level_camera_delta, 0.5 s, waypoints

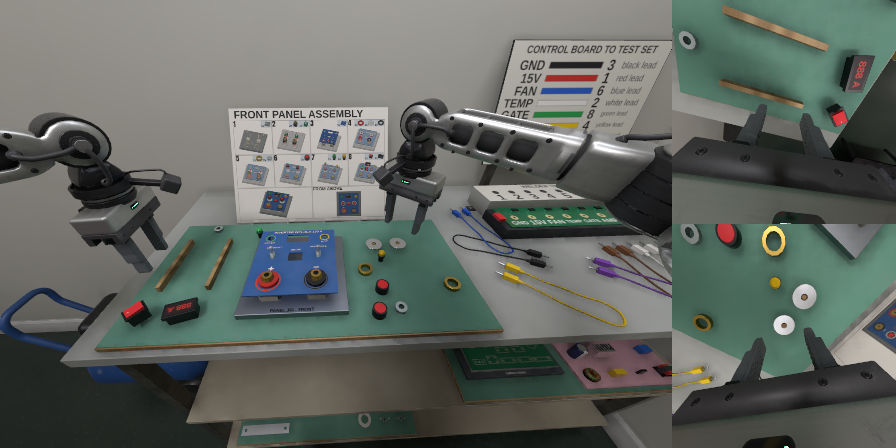R 146 296 398, 0 100 0, -76 0 65, 54. L -343 297 299, 0 100 0, 12 0 -99, 47. Base. Camera 377, 0 60 80, 100 0 0

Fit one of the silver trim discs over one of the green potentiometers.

R501552501501501500500 L500500500
